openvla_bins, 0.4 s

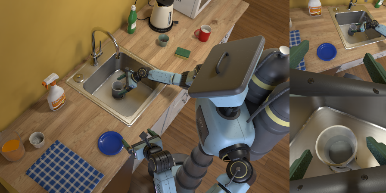R -163 -67 2003, -79 40 48, -9 -84 54, 110. L -32 169 1292, -44 -32 84, 88 -33 34, 110. Camera 1733, 10 -55 -83

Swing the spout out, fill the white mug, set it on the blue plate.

112 137 138 128 128 128 255 128 128 128 128 128 128 255
